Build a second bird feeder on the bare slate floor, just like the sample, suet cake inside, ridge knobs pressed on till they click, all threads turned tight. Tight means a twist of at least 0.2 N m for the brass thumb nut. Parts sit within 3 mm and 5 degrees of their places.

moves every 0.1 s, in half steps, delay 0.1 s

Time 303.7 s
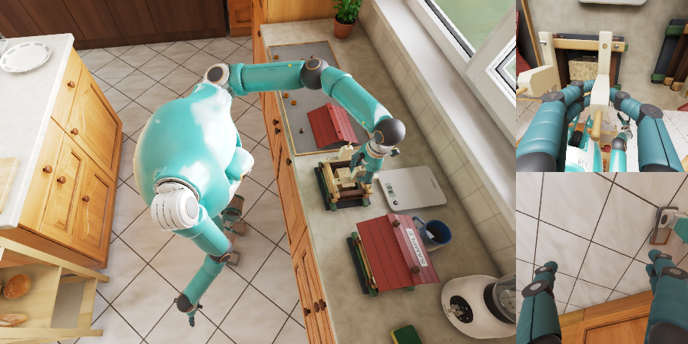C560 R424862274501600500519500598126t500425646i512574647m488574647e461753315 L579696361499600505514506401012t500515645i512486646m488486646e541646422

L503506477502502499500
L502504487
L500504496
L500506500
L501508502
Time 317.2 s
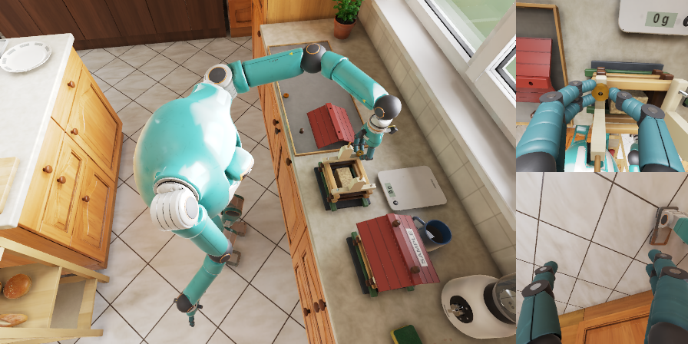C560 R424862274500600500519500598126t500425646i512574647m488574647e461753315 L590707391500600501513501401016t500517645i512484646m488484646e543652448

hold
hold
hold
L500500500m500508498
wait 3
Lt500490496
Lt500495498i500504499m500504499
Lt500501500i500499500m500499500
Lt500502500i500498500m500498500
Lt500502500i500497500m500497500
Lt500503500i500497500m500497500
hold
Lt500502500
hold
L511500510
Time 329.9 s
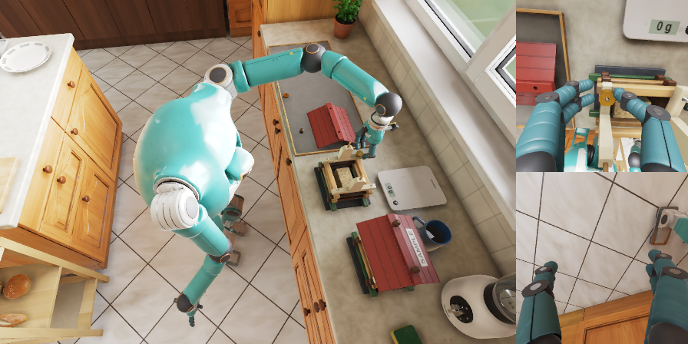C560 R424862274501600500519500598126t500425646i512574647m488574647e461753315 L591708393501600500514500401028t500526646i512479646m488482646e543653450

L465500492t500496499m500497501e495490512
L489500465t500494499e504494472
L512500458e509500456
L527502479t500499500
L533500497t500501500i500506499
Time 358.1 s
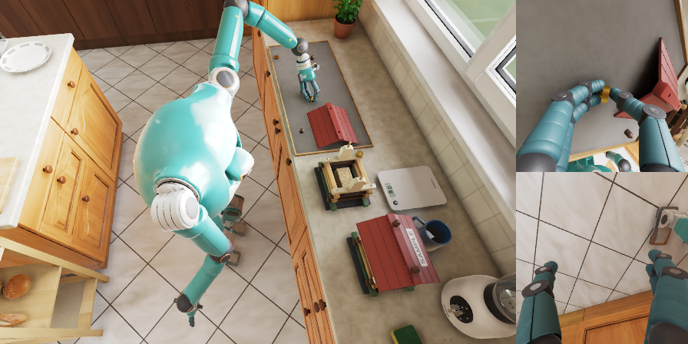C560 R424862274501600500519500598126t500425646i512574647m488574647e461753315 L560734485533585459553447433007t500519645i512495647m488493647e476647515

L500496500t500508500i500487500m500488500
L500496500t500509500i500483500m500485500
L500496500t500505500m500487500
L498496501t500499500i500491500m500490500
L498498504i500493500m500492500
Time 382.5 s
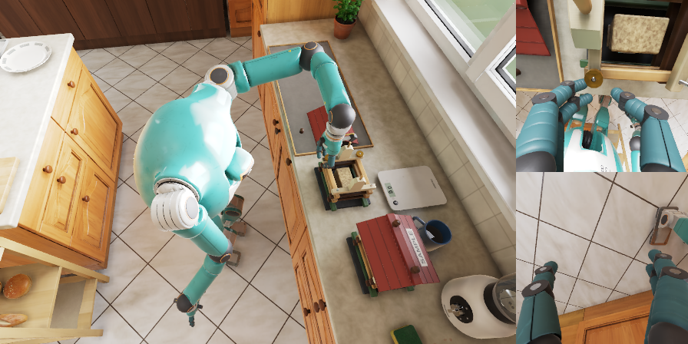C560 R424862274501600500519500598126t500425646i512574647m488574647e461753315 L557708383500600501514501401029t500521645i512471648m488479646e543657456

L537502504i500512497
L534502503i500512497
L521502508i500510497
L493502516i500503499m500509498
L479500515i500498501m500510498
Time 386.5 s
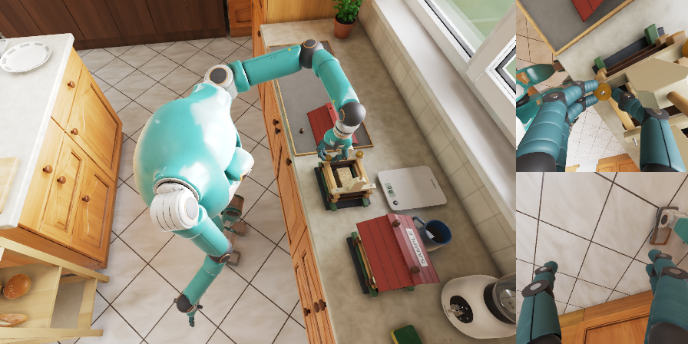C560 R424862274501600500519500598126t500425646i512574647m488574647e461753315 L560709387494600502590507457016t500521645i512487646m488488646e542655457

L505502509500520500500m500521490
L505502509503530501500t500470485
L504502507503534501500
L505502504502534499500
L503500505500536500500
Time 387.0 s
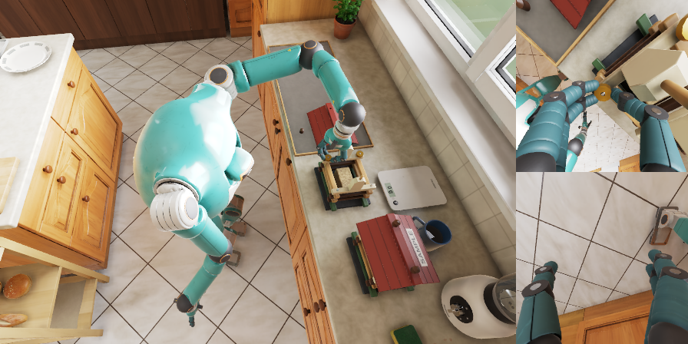C560 R424862274501600500519500598126t500425646i512574647m488574647e461753315 L561709387494600504578507438014t500520644i512488646m488488646e542655457

L505500504500536500500
L505502504500536500500
L505502504499538498500
L505500504500538500500
L505500504502536499500
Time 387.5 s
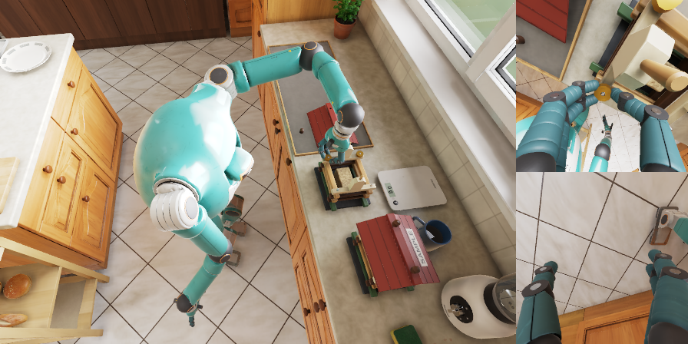C560 R424862274501600500519500598126t500425646i512574647m488574647e461753315 L561709387496600505553507415014t500520644i512488646m488488646e543656456

L505502504502536499500
L505502504499538498500
L504500502499538498500
L504500502500530500500
hold
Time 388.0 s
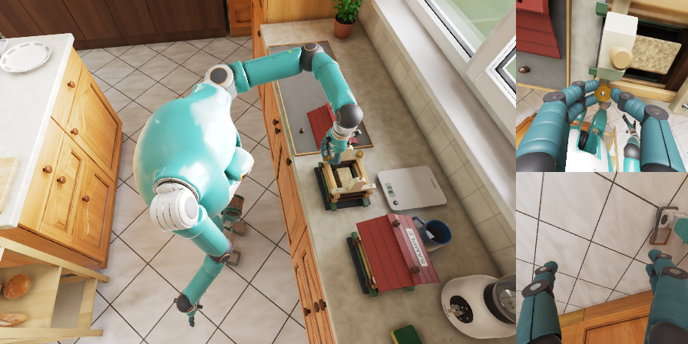C560 R424862274501600500519500598126t500425646i512574647m488574647e461753315 L561709388498600507523507403014t500520644i512488646m488488646e543657456

hold
hold
L504502502500518500500
L501502502500534500500
L501502502499538498500
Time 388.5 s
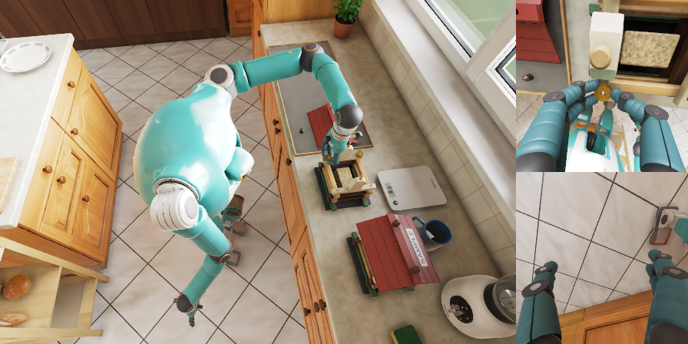C560 R424862274501600500519500598126t500425646i512574647m488574647e461753315 L561709388498600507512507401014t500520644i512488646m488488646e543657456

L503502501499536498500e499496503
L503500501500524500500
hold
hold
Lt500478490i500518491m500517492
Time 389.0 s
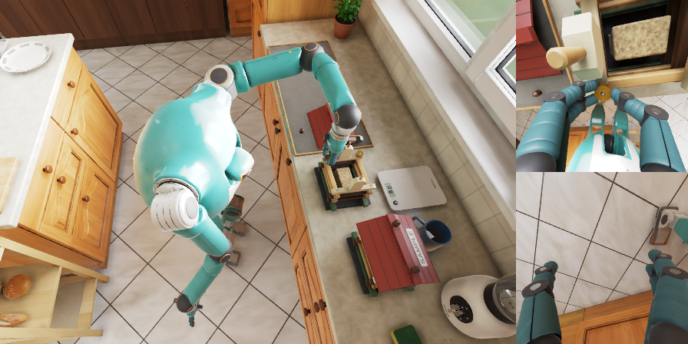C560 R424862274501600500519500598126t500425646i512574647m488574647e461753315 L561709387500600507492507401014t500520644i512488646m488488646e543657456

Lt500492498i500507498m500506498
Lt500501500i500499500m500499500
Lt500502500i500498500m500498500
Lt500502500i500497500m500497500
Lt500503500i500496500m500496500
Lt500503500
hold
Lt500501500i500494500m500494500
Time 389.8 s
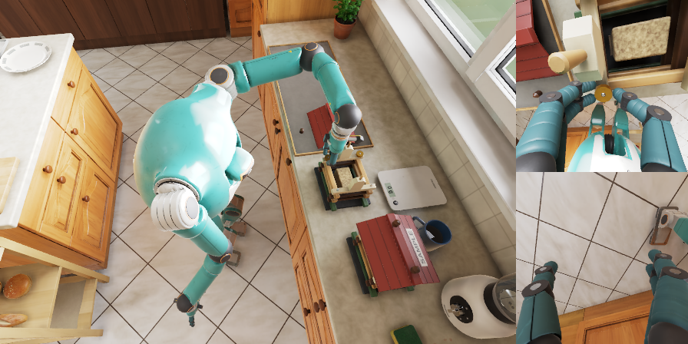C560 R424862274501600500519500598126t500425646i512574647m488574647e461753315 L561709388500600507492507401024t500525645i512483646m488483646e543657456

Lt500498500m500494500
L498500501500494500500t500498500
L498500501500460500500
L501500502500424500500
L501500502500406500500t500500501i500499500
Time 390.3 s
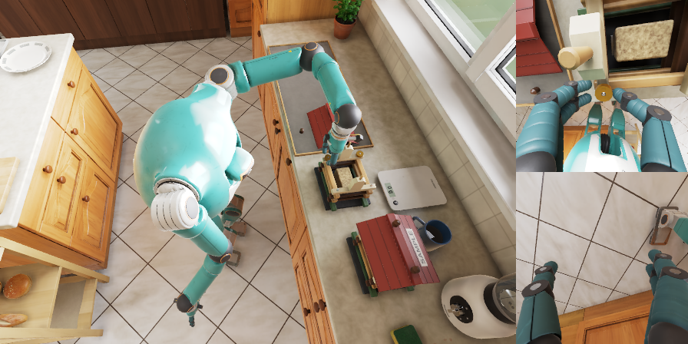C560 R424862274501600500519500598126t500425646i512574647m488574647e461753315 L561709388499600507504507400029t500524645i512478646m488477646e543657456

L501500502501404502500
L501500502503404501500
L498500501503410501500
L498500501500444500500
L500500500500480500500
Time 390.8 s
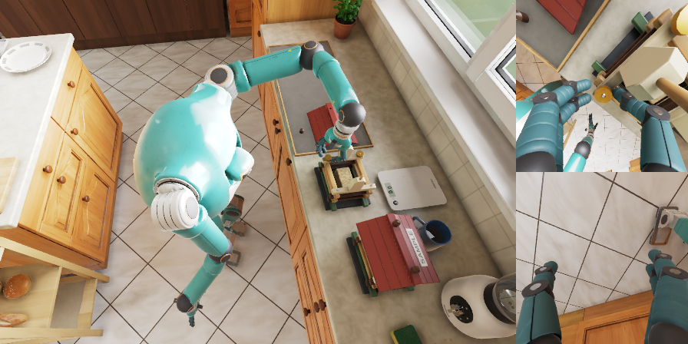C560 R424862274501600500519500598126t500425646i512574647m488574647e461753315 L561709388494600504579508439030t500524646i512477646m488477646e542656457

L500502500500496500500
Lt500501499
hold
Lt500495499i500503500m500504500
Lt500496500i500504500
Lm500504500
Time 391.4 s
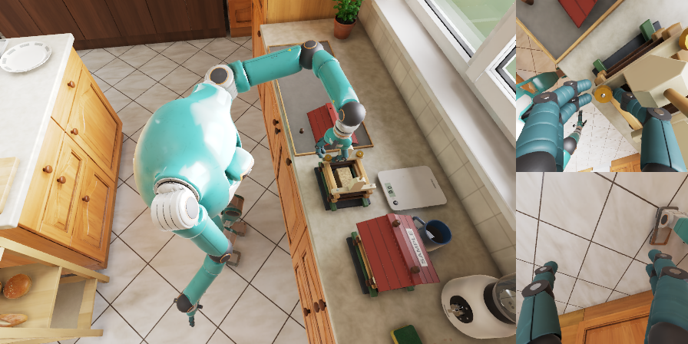C560 R424862274501600500519500598126t500425646i512574647m488574647e461753315 L561709388494600504584507446028t500523645i512478646m488478646e542655457

Lt500502500i500504500m500504500
Lt500502500i500504500m500504500
Li500504500m500504500
Li500504500m500504500
Li500504500m500504500
Li500504500m500505500
Li500504500
Li500504500m500501500
Li500504500
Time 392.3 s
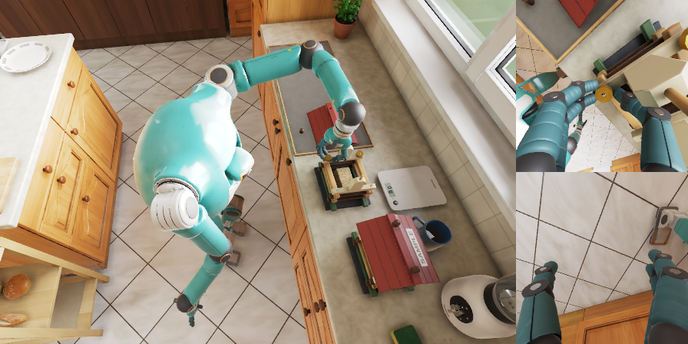C560 R424862274501600500519500598126t500425646i512574647m488574647e461753315 L560709388494600504584507446020t500524645i512488646m488486647e542655457

Li500504500
Lt500489497i500508497m500510497
Lt500477491i500516492m500519492
Lt500469484i500523487m500526487
L503500501500502500500m500524488
L502500499500510500500t500469485i500522488m500525488
L503498498500520500500
L503498498502526499500
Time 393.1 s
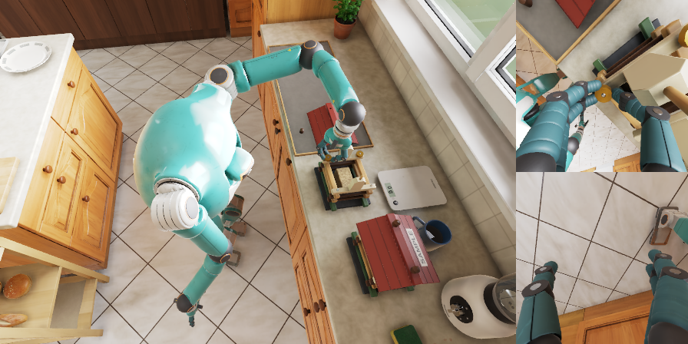C560 R424862274501600500519500598126t500425646i512574647m488574647e461753315 L561709388494600503582507443014t500521644i512491646m488488646e542656457

L503498498502526499500
L502500499500526500500
L502500499497526499500e499494498
L501500497499518498500
hold
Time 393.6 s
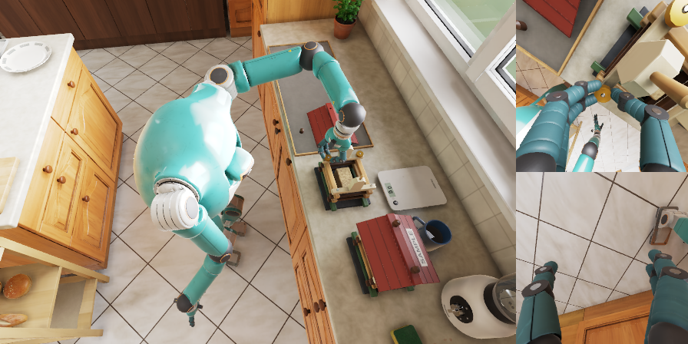C560 R424862274501600500519500598126t500425646i512574647m488574647e461753315 L561709388495600505566507425013t500520644i512491646m488487646e543656456

Lt500472486m500526487
hold
L502500499500504500500
L502500499500514500500
L501500497500526500500
L501500497499532498500
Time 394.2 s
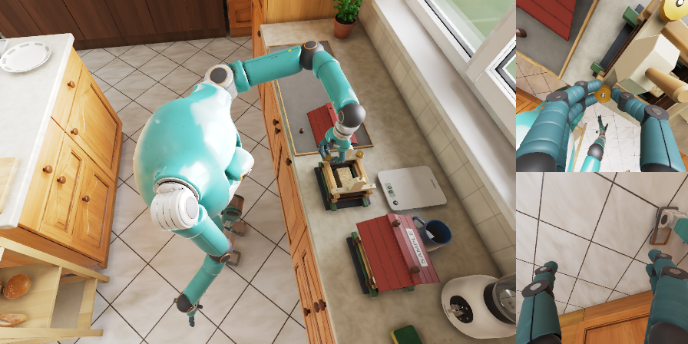C560 R424862274501600500519500598126t500425646i512574647m488574647e461753315 L561709388495600506561508421013t500520644i512491646m488487646e543655456

L501500497497532499500
L501500497498520501500
L501500497500508500500
hold
hold
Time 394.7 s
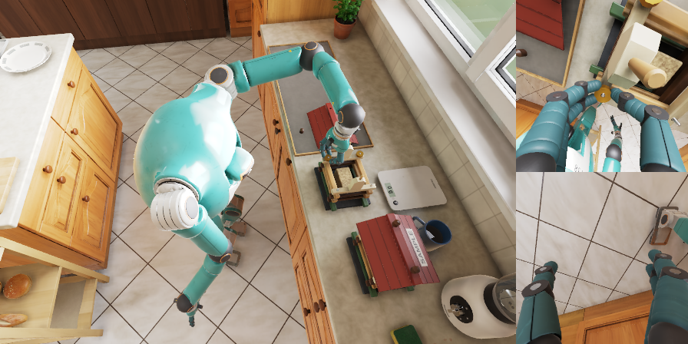C560 R424862274501600500519500598126t500425646i512574647m488574647e461753315 L561709388496600506545508411013t500520644i512491646m488487646e543656456

L499500498499518498500
L499500498499530498500
L499500498500524500500
L499498498
hold
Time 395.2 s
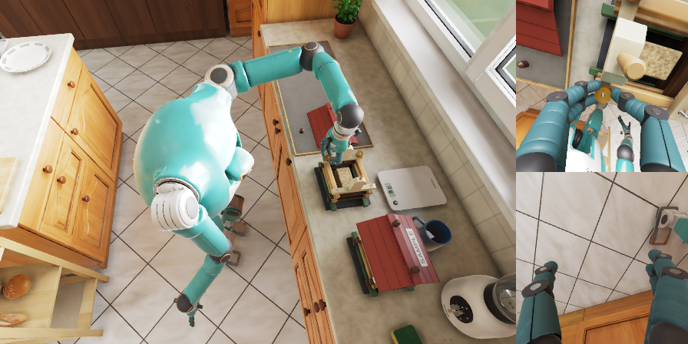C560 R424862274501600500519500598126t500425646i512574647m488574647e461753315 L561709388498600507532507406013t500520644i512491646m488487646e543656456

hold
Lt500485494i500512495m500514494
Lt500500499i500501500m500501500
Lt500501500i500499500m500499500
Lt500502500i500498500m500497500
Lt500503500i500497499m500496500
Lt500505500i500491499m500491499
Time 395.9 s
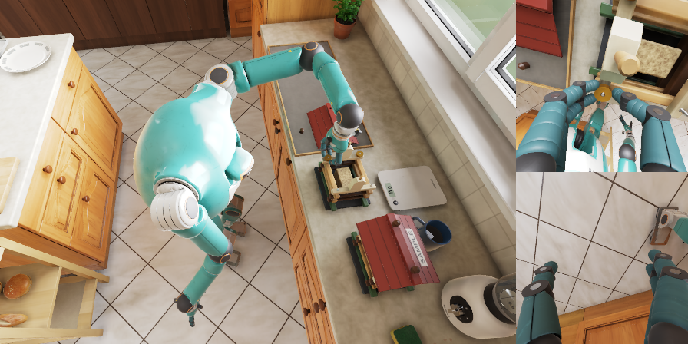C560 R424862274501600500519500598126t500425646i512574647m488574647e461753315 L561709388498600507531507405019t500523644i512488647m488484647e543656455

Lt500505501i500487500m500491500
Lt500502501m500494500
L501490502t500498501i500495501m500498500
L501472502
L504450511
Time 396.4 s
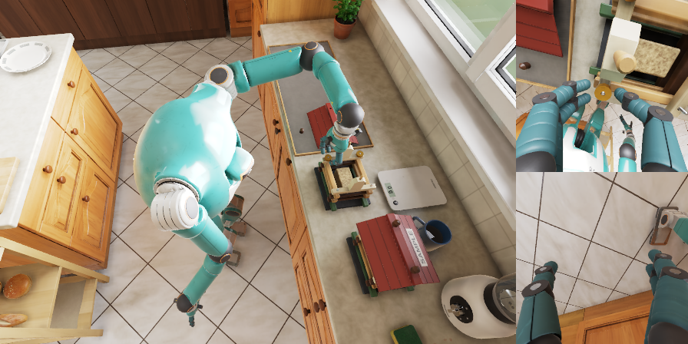C560 R424862274501600500519500598126t500425646i512574647m488574647e461753315 L561707388498600507531507405033t500526645i512476647m488476647e543656455

L509434527
L515430554498500501500
L521440580497500499500e471464561
L525456601e461464576
L517476613e456480584
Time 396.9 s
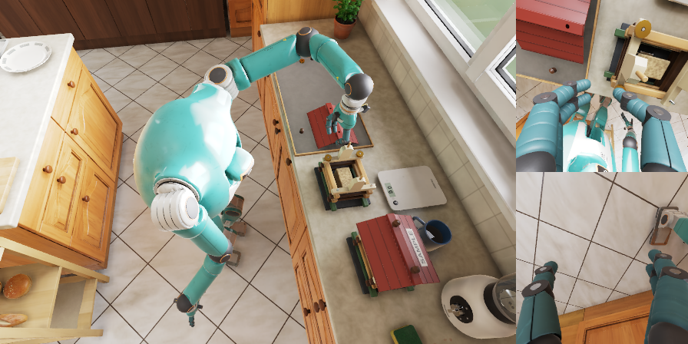C560 R424862274501600500519500598126t500425646i512574647m488574647e461753315 L565691401498600505531506405031t500525645i512476647m488476646e539648464

L499498614500500500500
L477516611498500501500
L460530602
L446540590499500498500
L449550567
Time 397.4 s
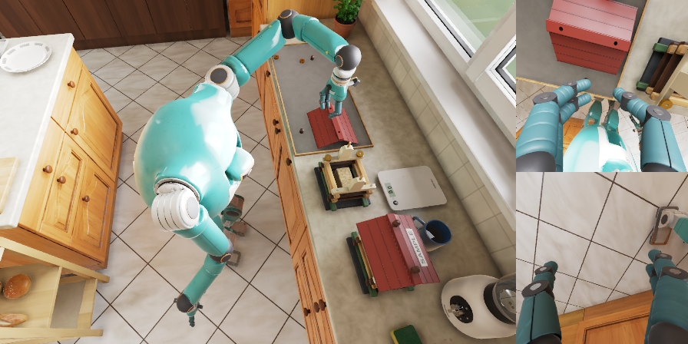C560 R424862274501600500519500598126t500425646i512574647m488574647e462753315 L561694431498600504531504405031t500525645i512476647m488476646e524647488

L466556541
L483548519
L495524507
L498504501
hold
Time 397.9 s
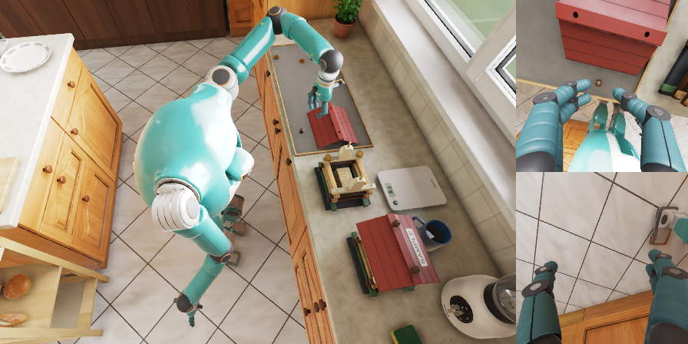C560 R424862274501600500519500598126t500425646i512574647m488574647e462753315 L555704439499600504531504405031t500524645i512476647m488476646e514650499

hold
hold
B501500500
B510499500
B525498501
B537497501
